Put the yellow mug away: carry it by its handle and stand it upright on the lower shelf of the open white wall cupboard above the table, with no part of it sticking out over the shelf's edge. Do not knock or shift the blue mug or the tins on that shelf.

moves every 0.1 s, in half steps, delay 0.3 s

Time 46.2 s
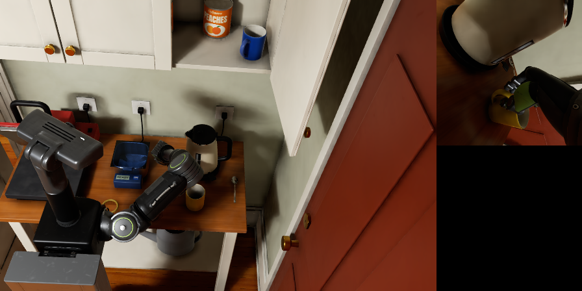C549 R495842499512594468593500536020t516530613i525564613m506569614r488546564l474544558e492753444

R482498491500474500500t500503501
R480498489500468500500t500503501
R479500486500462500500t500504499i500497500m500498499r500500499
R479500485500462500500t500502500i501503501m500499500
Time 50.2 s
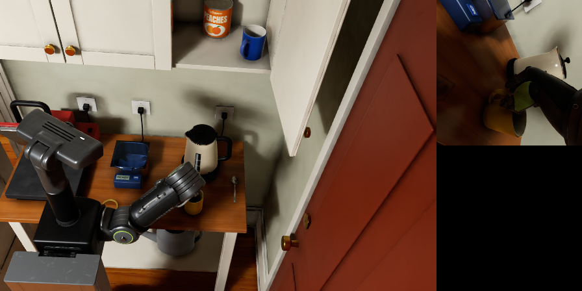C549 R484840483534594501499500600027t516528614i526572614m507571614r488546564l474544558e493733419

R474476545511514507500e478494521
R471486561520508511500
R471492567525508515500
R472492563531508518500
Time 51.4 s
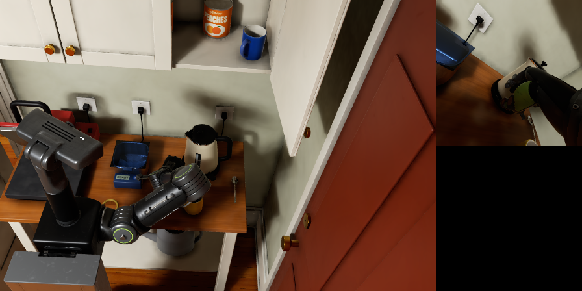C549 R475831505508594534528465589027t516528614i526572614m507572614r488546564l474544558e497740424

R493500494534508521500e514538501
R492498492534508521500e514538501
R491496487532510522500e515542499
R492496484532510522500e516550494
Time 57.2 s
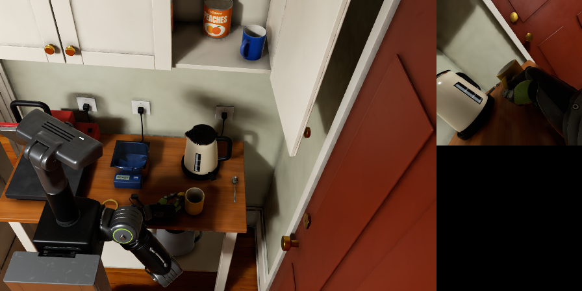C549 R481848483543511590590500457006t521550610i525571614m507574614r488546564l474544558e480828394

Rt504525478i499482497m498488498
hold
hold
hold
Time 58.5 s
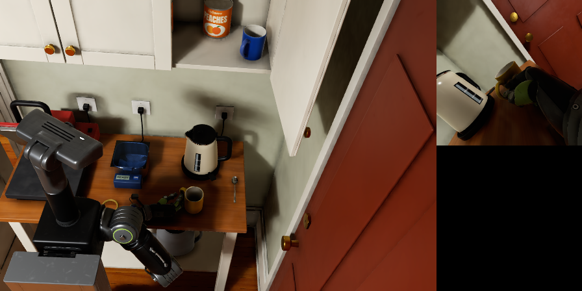C549 R481848483543511590590500457012t517543611i525572614m507572614r488546564l474544558e480828394

hold
hold
R503498511500502500500i500499500m500499500
R509498521e501504521
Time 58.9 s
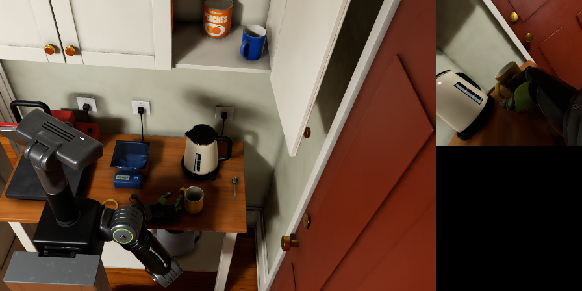C549 R481848483543511590590500457028t514528613i525572614m507573614r488546564l474544558e480828394

R512500528500504498500e503504528
R514500528500504498500i500499500e503502528
R512500526500504500500i500499500e500502525
R511498521e501500519
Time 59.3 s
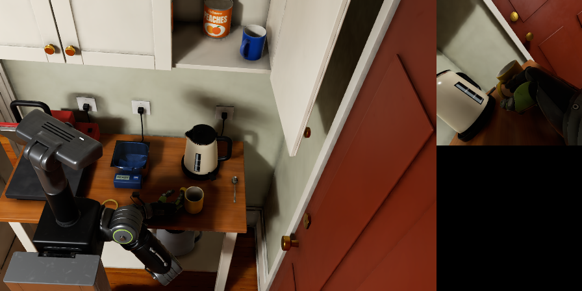C549 R482848486544511589589500455027t514527613i525571614m507571614r488546564l474544558e480829397

R505500512500502500500i500499500
R502498507
hold
hold
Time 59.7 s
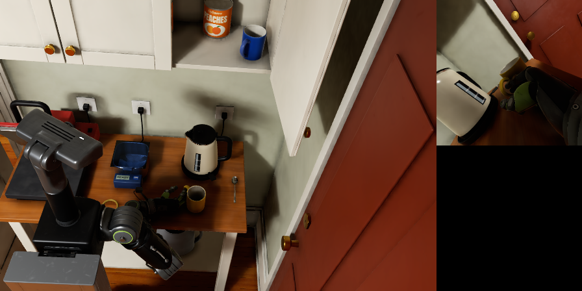C549 R485848490547510588588500453027t514527613i525570614m507571614r488546564l474544558e480829401

hold
R485484501494494500500i500501500
R477466502488488499500
R480446507480482499500
R488434514474480498500i500499500
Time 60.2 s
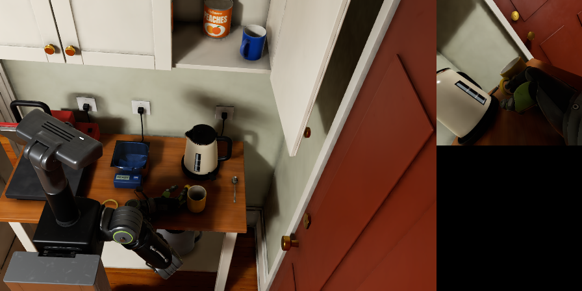C549 R485848491547510588588500453027t514527613i525569614m507572614r488546564l474544558e480829401

R497428520470478497500
R501432521467476498500
R511448515465476500500i500501500
R520468509465476502500
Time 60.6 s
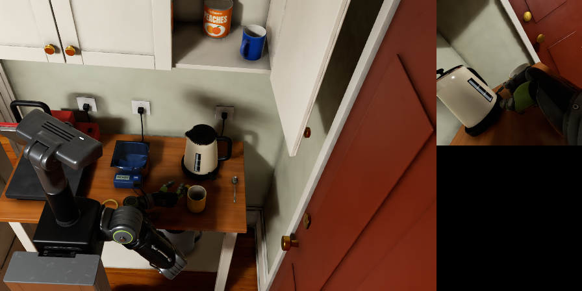C549 R481839492538521590593494463027t514527613i525570614m507572614r488546564l474544558e485826400

R528484503464478503500i500501500
R531488501464478505500i500499500e543442478
R531488501464478505500e535446476
R530488503466478506500
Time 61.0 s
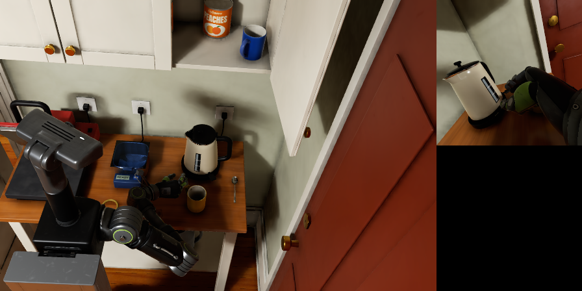C549 R483830495523542588597487481027t514527613i525570614m507572614r488546564l474544558e494817399

R530488503466478504500i500501500
R532488504464478503500
R532490504464478505500
R530490505464480505500i500499500e505490497
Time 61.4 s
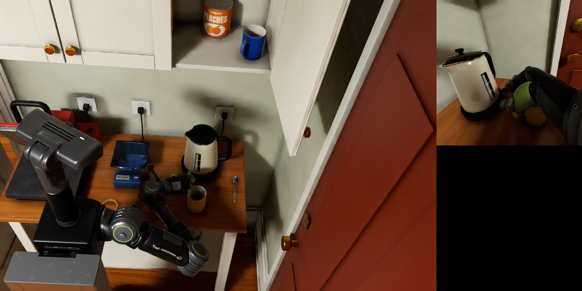C549 R489828495508563577599488499027t514527613i525569614m507572614r488546564l474544558e502807395

R526492504464480503500i500499500
R517496506463482501500
R500504508461486499500i500501500
R484512508460490494500
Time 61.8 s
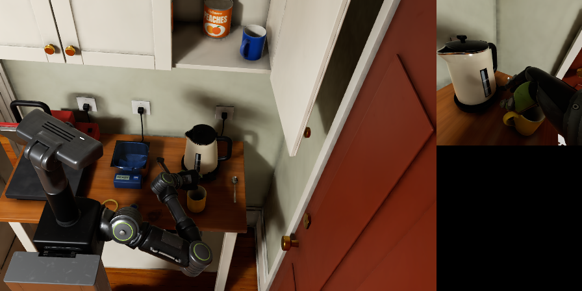C549 R496827496494582557598494519027t514527613i525570614m507572614r488546564l474544558e504801393

R473516508459494490500e533392582
R473518508459494490500i500499500e524348593
R476516506461496490500i500499500e499338597
R476516506461496490500
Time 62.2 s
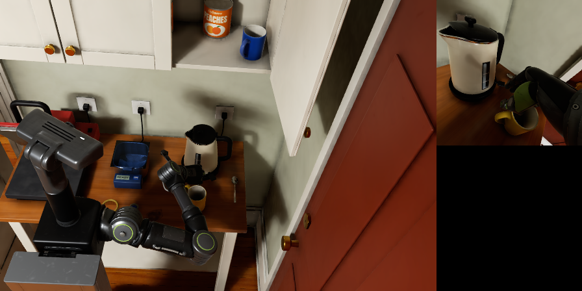C549 R496829497492594532596498529027t514527613i525570614m507572614r488546564l474544558e510788406

R469516507465494493500i500501500
R476514506469494492500
R487524503477496494500
R498536501486498497500i500499500
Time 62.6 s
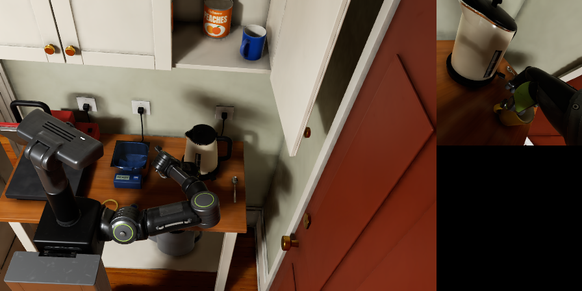C549 R492832497498600509595499532027t514527613i525570614m507572614r488546564l474544558e508764420

R502540500494500499500i500499500
R500536498498500500500
R493524494i500501500
R490510491
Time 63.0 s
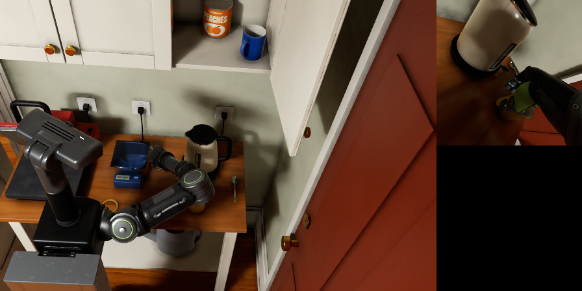C549 R489839498503600492594500534027t514527613i525570614m507572614r488546564l474544558e501757433

R484502488500496500500
R481498485500494500500i500499500
R478498480500492500500i500499500
R477498478500492500500
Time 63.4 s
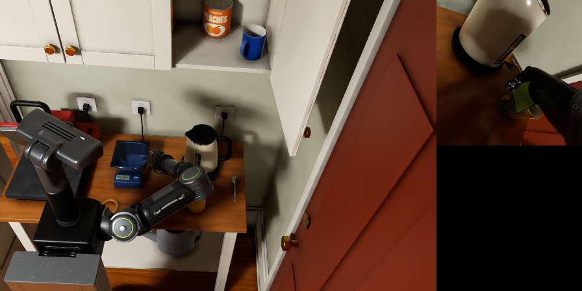C549 R489843497503600492594500534027t514527613i525570614m507572614r488546564l474544558e501758435

R476498473500492500500i500501500
R476498471500492500500
R477498468500492500500
R481498469500492500500i500499500
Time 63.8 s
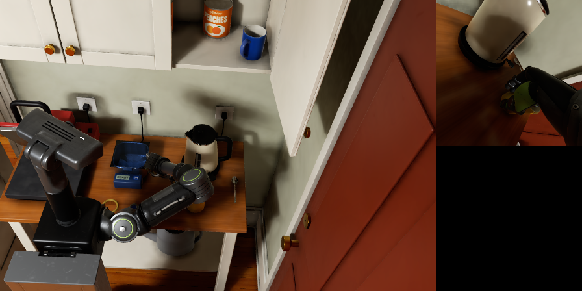C549 R485843493503600492592500540027t514527613i525570614m507572614r488546564l474544558e502758432

R485500469500492500500i500499500
R488500472500492500500
R493500478500492500500i500501500
R494498482500492500500
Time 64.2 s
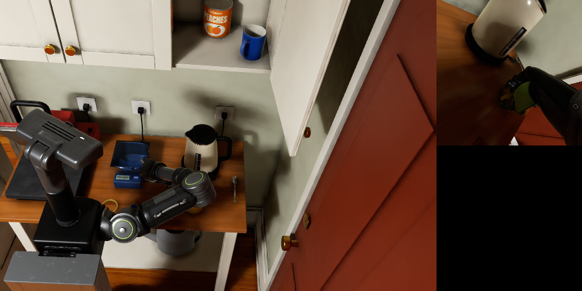C549 R481843488504600492590500544028t514527613i525571614m507572614r488546564l474544558e503758430

R496498491500494500500
Ri500499500
R498500500i500499500
hold
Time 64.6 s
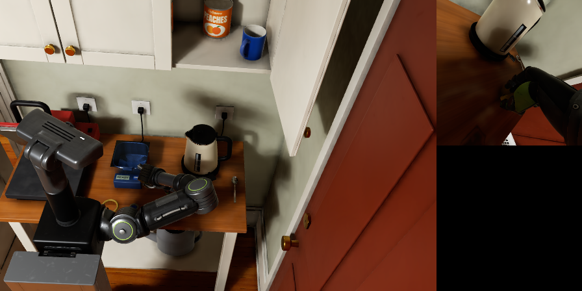C549 R480843483504600493587500549028t514527613i525571614m507572614r488546564l474544558e506760425

Ri500501500
hold
hold
R499498498i500499500e503508495
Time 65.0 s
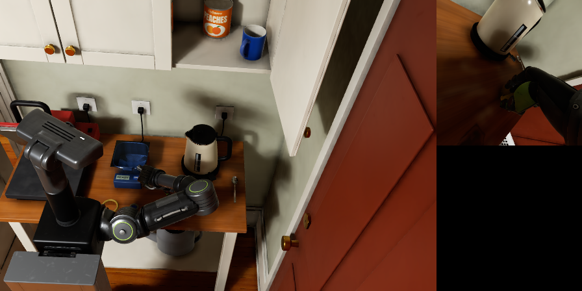C549 R480843483504600493586500550028t514527613i525570614m507572614r488546564l474544558e506761425

Ri500499500e503508495
hold
Ri500501500
hold
hold
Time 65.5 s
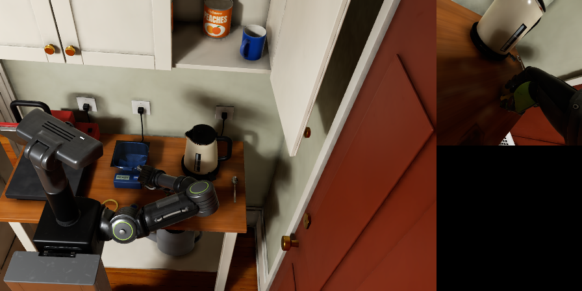C549 R480843483504600492586500550028t514527613i525571614m507572614r488546564l474544558e507762424

Ri500499500e498490501
R496498499i500499500e486466513
Re476444523
Ri500502500e467434527
Re458432529
Ri500501500e450432529
Ri500499500e443434529
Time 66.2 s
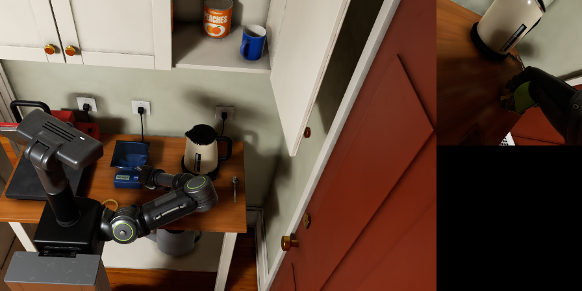C549 R480843483504600493586500550028t514527613i525570614m507572614r488546564l474544558e504756426

Re439438528
R500498498e434444527
Re430450526
Ri500501500e423454526
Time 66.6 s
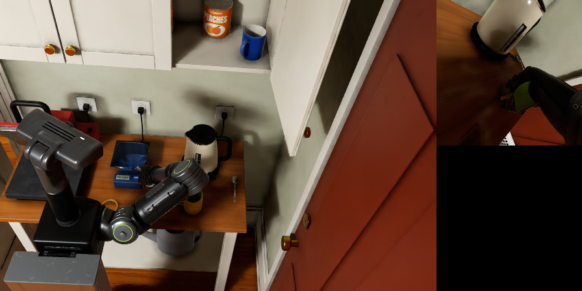C549 R480843483504600493586500550028t514527613i525572614m507572614r488546564l474544558e494742432

R498498500e420460525
Re416466522
Ri500499500e413474520
Re411480519
